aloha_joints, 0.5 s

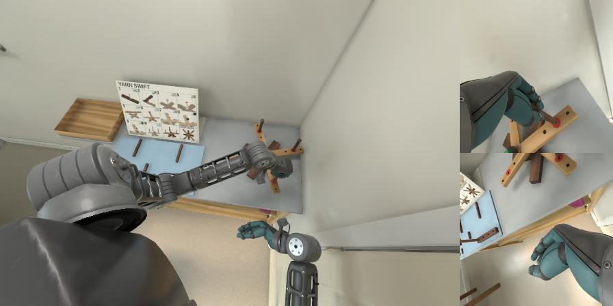R joints 14 14 -49 99 60 -88 54, 252 79 172, -87 36 -33, 46 37 -80, 10, tips 15 34 125, 21 59 125, 4 59 125, -12 60 122. L joints 0 13 -9 107 20 -66 -16, 510 195 159, 7 4 -100, -89 45 -4, 5, tips 15 -36 124, 23 -53 125, 7 -60 125, -10 -43 56. Torso joints 553. Base. Head 61 62. Camera 192 56 878, 23 41 -88, 87 -49 0
[-0.002, 0.227, -0.155, 1.874, 0.348, -1.150, -0.280, 0.06, 0.015, -0.036, 0.124, 0.023, -0.053, 0.125, 0.007, -0.060, 0.125, -0.010, -0.043, 0.056, 0.239, 0.248, -0.851, 1.725, 1.052, -1.542, 0.950, 0.10, 0.015, 0.034, 0.125, 0.021, 0.059, 0.125, 0.004, 0.059, 0.125, -0.012, 0.060, 0.122, 0.553, 0.000, 0.000, 0.000, 1.057, 1.081]

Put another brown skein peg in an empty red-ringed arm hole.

[-0.019, 0.213, -0.193, 1.859, 0.257, -1.111, -0.268, 0.00, 0.013, -0.045, 0.121, 0.023, -0.053, 0.124, 0.006, -0.052, 0.122, -0.010, -0.043, 0.056, 0.239, 0.247, -0.851, 1.725, 1.051, -1.542, 0.950, 0.10, 0.015, 0.034, 0.124, 0.021, 0.060, 0.125, 0.004, 0.059, 0.125, -0.013, 0.060, 0.122, 0.553, 0.000, 0.000, 0.000, 1.056, 1.081]
